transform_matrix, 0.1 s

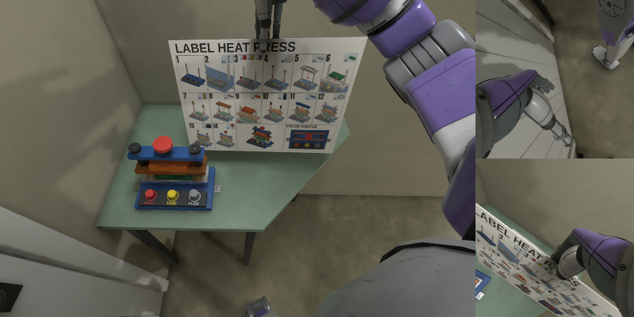R 501 -281 1154, -22 10 -97, 89 -39 -24, 0, tips 17 39 124, 22 51 126, 6 50 124, -12 49 121. L -35 331 488, -62 17 -76, -78 -7 62, 96, tips 15 12 123, 21 -106 124, 4 -106 125, -13 -107 122. Base. Head -25 55. Camera 96 -31 1401, 52 -24 -82, -42 -91 0
right matrix: 0.398 0.890 -0.223 0.501 0.918 -0.385 0.098 -0.281 0.001 -0.244 -0.970 1.154; gripper: 0.000; thumb: 0.017 0.039 0.124; index: 0.022 0.051 0.126; middle: 0.006 0.050 0.124; ring: -0.012 0.049 0.121
left matrix: -0.054 -0.782 -0.621 -0.035 -0.982 -0.071 0.174 0.331 -0.180 0.619 -0.764 0.488; gripper: 0.096; thumb: 0.015 0.012 0.123; index: 0.021 -0.106 0.124; middle: 0.004 -0.106 0.125; ring: -0.013 -0.107 0.122
base: 0.000 0.000 0.000
head: -0.437 0.960

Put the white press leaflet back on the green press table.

right matrix: 0.365 0.903 -0.226 0.516 0.931 -0.354 0.090 -0.257 0.001 -0.244 -0.970 1.136; thumb: 0.019 0.069 0.109; index: 0.019 0.029 0.114; middle: 0.005 0.040 0.119; ring: -0.012 0.047 0.120
left matrix: -0.053 -0.785 -0.618 -0.034 -0.982 -0.070 0.174 0.331 -0.180 0.616 -0.767 0.488
